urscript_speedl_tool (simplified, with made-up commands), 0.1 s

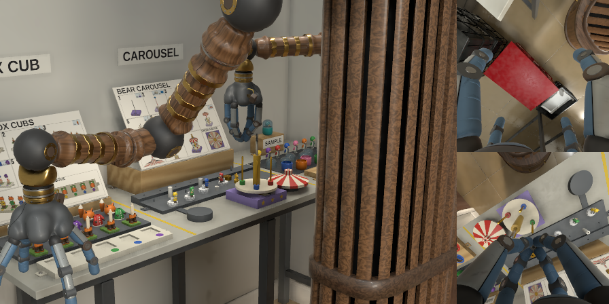R 48 469 1996, -1 100 1, -87 -1 50, 8, tips 0 -12 178, 14 0 179, 0 16 179, -14 0 178. L -372 587 1178, 0 100 0, 76 0 65, 195, tips 0 110 179, 110 0 179, 0 -110 179, -110 0 179. Base. Camera 1487, 0 25 97, 100 0 0

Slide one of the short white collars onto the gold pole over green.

right: speedl(in_tool([0.000, -0.005, 0.107, 0.03, 0.04, 0.04]), a=5)
right: rq_move(255)
right: set_thumb([0.000, 0.000, 0.000])
right: set_index([0.000, 0.000, 0.000])
right: set_middle([0.000, 0.000, 0.000])
right: set_ring([0.000, 0.000, 0.000])
left: speedl(in_tool([0.000, 0.000, 0.000, 0.00, 0.00, 0.00]), a=5)
left: rq_move(0)
left: set_thumb([0.000, 0.000, 0.000])
left: set_index([0.000, 0.000, 0.000])
left: set_middle([0.000, 0.000, 0.000])
left: set_ring([0.000, 0.000, 0.000])
set_base([0.000, 0.000, 0.00])
